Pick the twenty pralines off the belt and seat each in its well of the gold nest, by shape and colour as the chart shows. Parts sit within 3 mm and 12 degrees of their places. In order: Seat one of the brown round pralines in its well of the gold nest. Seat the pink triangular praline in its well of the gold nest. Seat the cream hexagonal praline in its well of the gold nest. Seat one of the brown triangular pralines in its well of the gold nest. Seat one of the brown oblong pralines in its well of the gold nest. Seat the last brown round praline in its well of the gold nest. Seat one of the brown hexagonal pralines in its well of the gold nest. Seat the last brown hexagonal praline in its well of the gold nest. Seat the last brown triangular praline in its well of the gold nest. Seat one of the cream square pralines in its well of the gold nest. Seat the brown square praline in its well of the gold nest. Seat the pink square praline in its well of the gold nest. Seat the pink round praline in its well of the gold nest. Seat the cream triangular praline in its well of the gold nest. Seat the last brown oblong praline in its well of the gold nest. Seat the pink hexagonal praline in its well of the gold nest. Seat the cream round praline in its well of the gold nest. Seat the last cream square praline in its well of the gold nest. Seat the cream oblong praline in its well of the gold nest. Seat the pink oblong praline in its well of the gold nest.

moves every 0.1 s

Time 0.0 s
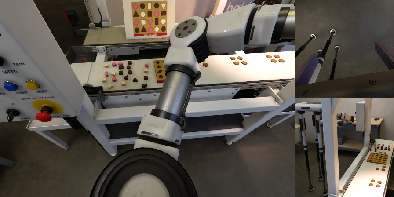C553 R596568280501600500600499505110e526545327 E496552

hold
E500492
E500475
E500459
E500458
hold
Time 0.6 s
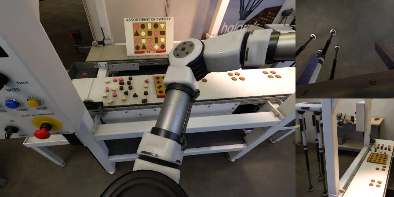C545 R596571279501600500600499505110e526548325 E496545

hold
hold
hold
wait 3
B501499500
B504495500
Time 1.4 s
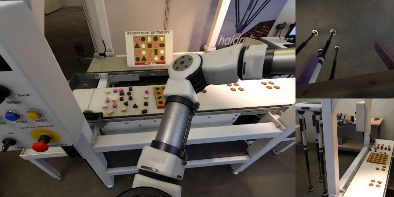C543 R596572278501600500600499505110e526549325 E496542

B510490500
B516484500
B521478500
B525473500
B530469500
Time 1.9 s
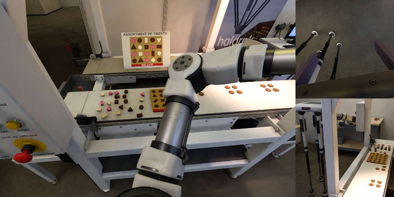C543 R596572278501600500600499505110e526549325 E496542

B534465500
B537462500
B539460500
B540458500
B541457500
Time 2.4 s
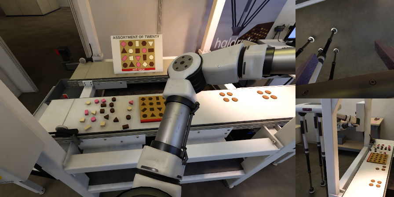C543 R596572278501600500600499505110e526549325 E496542

B542456500
B541457500
B540459500
B538461500
B535464500
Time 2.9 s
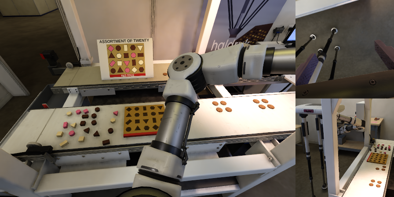C543 R596572278500600500600500505110e526549325 E496542

B531467500
B527472500
B522477500
B517482500
B512487500
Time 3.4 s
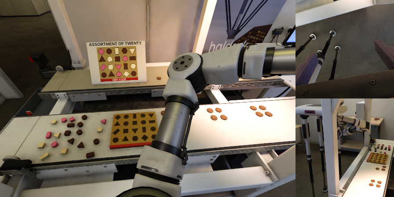C543 R596572278500600500600500505110e526549325 E496542

B506493500
hold
hold
hold
hold
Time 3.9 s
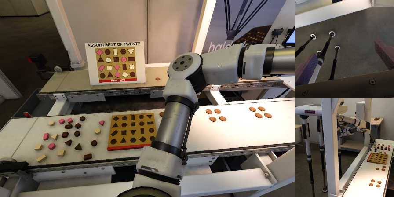C543 R596572278501600500600499505110e526549325 E496542

hold
hold
R492503502500500500460e488495502
R483507506500499501460e475491504
R472511510500498501460e466497508
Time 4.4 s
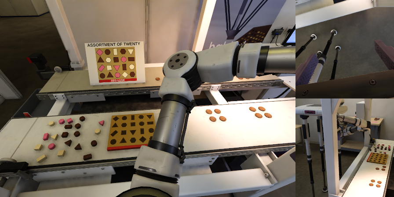C543 R592574279500600500600500506110e521547326 E496542

R463515512e459506512
R456518515499498500460e446503510
R451520516499498500460e440504507
R449521516500498500460e440511505
R450521516500498500473e436507498
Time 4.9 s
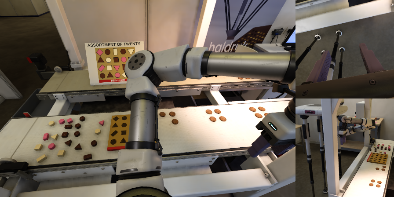C543 R570583287500600500600500509049e494550330 E496542

R450520516500497500500e436510494
R449520516500497501500e434509488
R449521517500498501500e434510482
R449521517500498501500e432507474
R450521517500498500500e435511469
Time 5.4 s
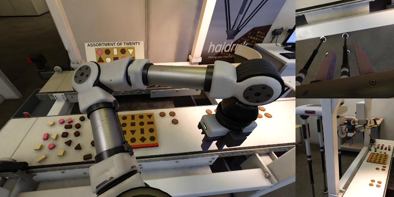C543 R543594296500600500599500513036e458555323 E496542

R450521517500498500500e437510462
R450521516500497501500e439511457
R450520516500497501500e446516455
R450521516500498500500e451516449
R449521517500498500500e456517446
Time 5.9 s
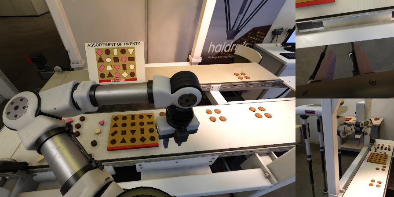C543 R517606305501600500598499518036e427563300 E496542

R449521516500498501500e462519447
R450521517500497501500e469512446
R450521517e474511446
R449520517501498500500e480517449
R450521517501498500500
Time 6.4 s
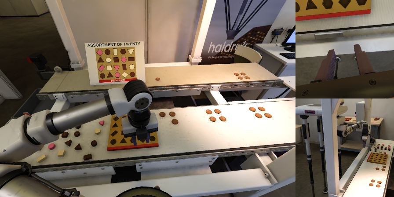C543 R493616313500600499598500521036e411572272 E496542

R450521517500497501500
R450521517500497501500
R450521517500497501500
R450521518
R450521518500498501500
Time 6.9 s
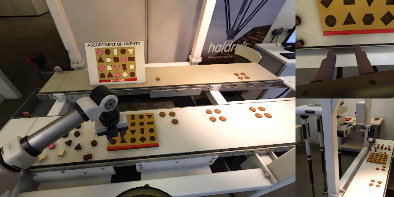C543 R464628323500600499597500526036e407582254 E496542

R449521518501497501500
R450520517501497500500
R456517516
R462513514500498501500
R472511511
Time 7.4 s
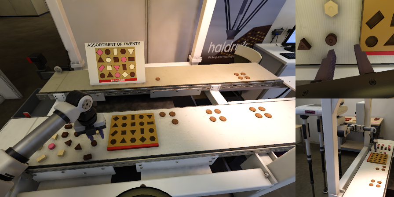C543 R439637331500600500595500530036e407586247 E496542

R481511507
R491507504
hold
hold
hold
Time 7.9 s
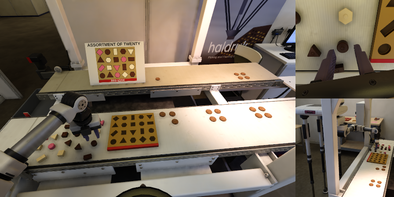C543 R434640333500600500595500530036e407587247 E496542

R498503497
R497507494
R497512495e501511494
R499515498e501511497
R500517500
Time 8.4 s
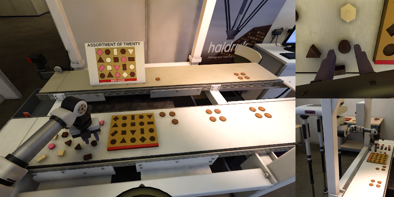C543 R433644332500600500595500530036e407590245 E496542

R500515500
R500509500
R500503500
hold
R500500500500500500488
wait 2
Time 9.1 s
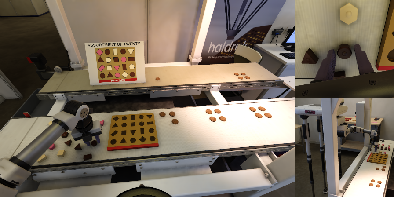C543 R433649332500600500595500531036e407592245 E496542

hold
hold
R500500500500500500496
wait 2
R500498500
R500489500
R501480501
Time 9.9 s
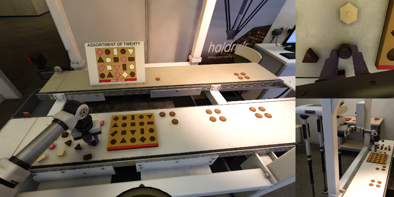C543 R433647332500600500595500531026e407591245 E496542

R506477507
R512481514
R520486523
R526491531
R532494538
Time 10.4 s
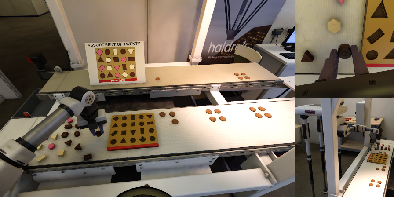C543 R441638341500600500595500530026e408586257 E496542

R535497541e510500551
R537500543e514503552
R536502542
R533504538
R528507532
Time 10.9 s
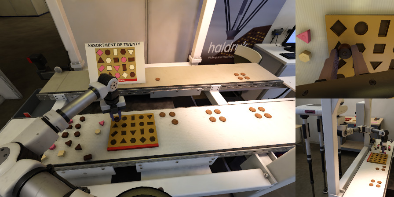C543 R460639362500600499595500531026e415587284 E496542

R520510524
R514511516
R507508508
hold
hold
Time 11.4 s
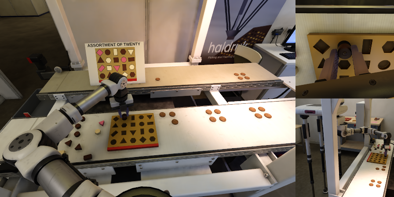C543 R467643370500600500595500531026e420588292 E496542

hold
hold
R500503500
R499507500
R499511500
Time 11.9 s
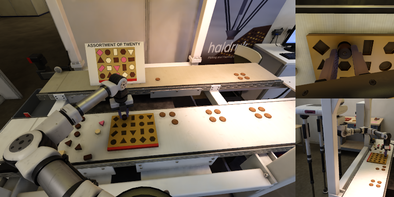C543 R466645370500600500595500530026e420589292 E496542

R500512500500500500515
R500507500500500500506
R500502500
hold
R500499500
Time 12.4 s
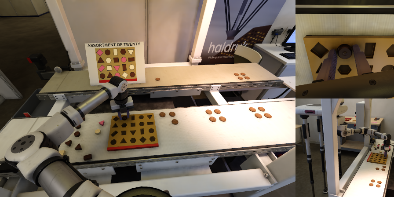C543 R466647369500600500595500530032e420590292 E496542

R500491500
R499483500500498500504
R493484499500492500500
R486491497500486500500
R476496495500482500500
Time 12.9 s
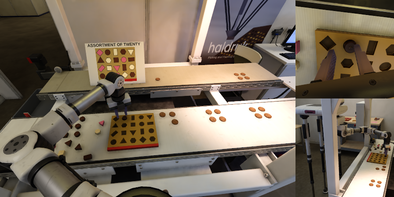C543 R462642369500600500590500543036e419587290 E496542

R468497493500482500500
R461498492500482500500e490502480
R458500491500481500500e490504478
R460503491500481500500
R466504493500482500500
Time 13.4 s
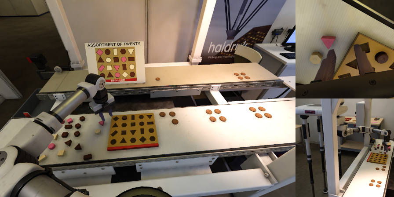C543 R442641365500600500570500571036e414588279 E496542

R475508495500482500500
R484510496500483501500
R492507498500489501500
R497503500500496500500
hold
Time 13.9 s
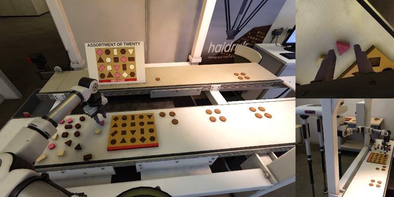C543 R436644363500600500555500584036e412589276 E496542

hold
R500504499
R500509499500499500500
R500512499
R500512500
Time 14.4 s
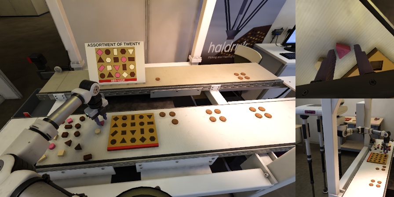C543 R436648363500600500554500584036e413591276 E496542

R500507500
hold
hold
R500500500500500500488
hold
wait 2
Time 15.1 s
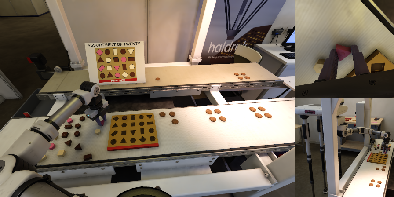C543 R436649363500600500554500584027e413591276 E496542

hold
hold
R500494500500500500496
R500483500
R504477498500501500500
R511479496500503500500
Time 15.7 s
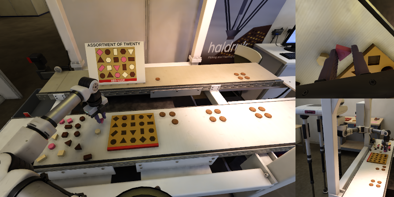C543 R437642363500600500555500583027e412588276 E496542

R522484493500506500500
R533488489499508500500e500497501
R541492486499510500500e501501503
R547496484500512500500
R551498483500513500500
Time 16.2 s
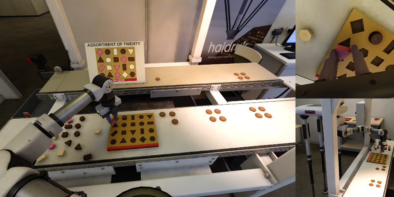C543 R457638356499600500569500573027e413587277 E496542

R552500482500513499500
R548503484499512499500
R542505486499510499500
R534508488500508500500
R524511491500506500500
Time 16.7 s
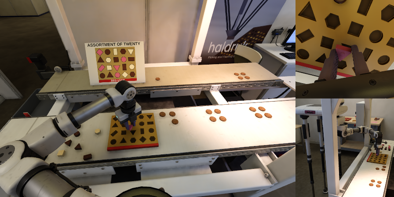C543 R479640348499600500581500558027e415587283 E496542

R515510495500504500500
hold
hold
hold
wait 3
R499500500
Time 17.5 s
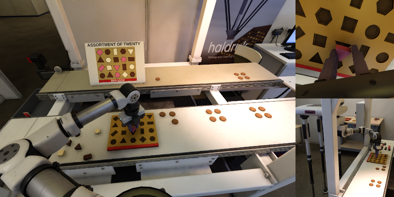C543 R481642347500600500582500557027e416588285 E496542

hold
hold
hold
R500504500e500507499
R499509500e500510498
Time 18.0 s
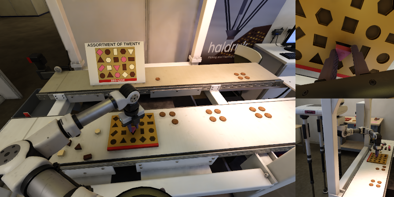C543 R481643347500600500583500556027e416589284 E496542

R500512500e500509498
R500512500500499500514e500505499
R500508499500499500505
R500503500500500500500
R500500500
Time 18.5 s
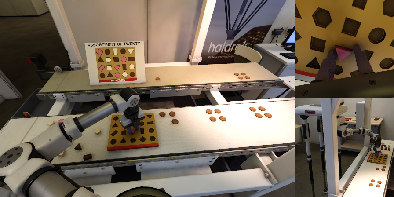C543 R481647347500600500582500557032e416592284 E496542

R500499500
R500491500
R499483500500500500503
R492483500500497500500
R482487501500494500500
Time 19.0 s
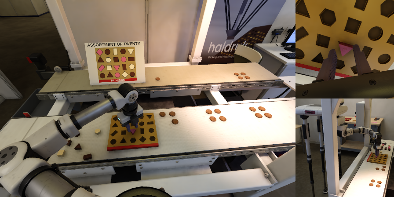C543 R480642347500600500581500558032e416589283 E496542

R471492501500491500500
R462495501500489500500
R454496501500486500500
R448498501500484500500e491501472
R446500501500484500500
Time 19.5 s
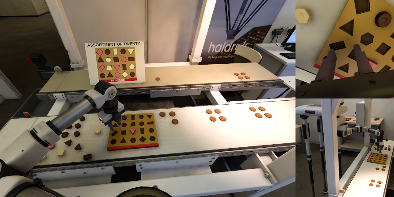C543 R459639348500600500567500575035e411588271 E496542

R448502501500484500500
R453504501500486500500
R460507500500488500500
R470510500500491501500
R480512500500493501500
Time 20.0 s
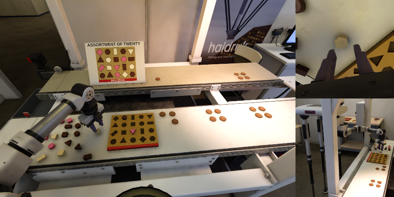C543 R435642348500600500546500589035e409588262 E496542

R490509501
hold
R500500500
hold
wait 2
R500505500
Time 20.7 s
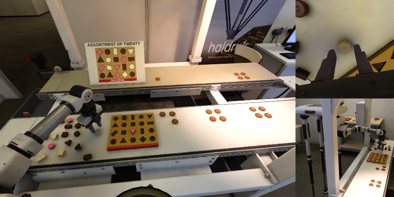C543 R433644349500600500544500590035e409589261 E496542

R500510499
R500513499500499500500
R500511500
R500507500
hold
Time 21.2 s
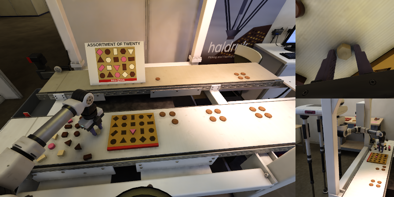C543 R433649348500600500544500590035e409592261 E496542

hold
R500500500500500500488
hold
hold
hold
R500498500500500500496
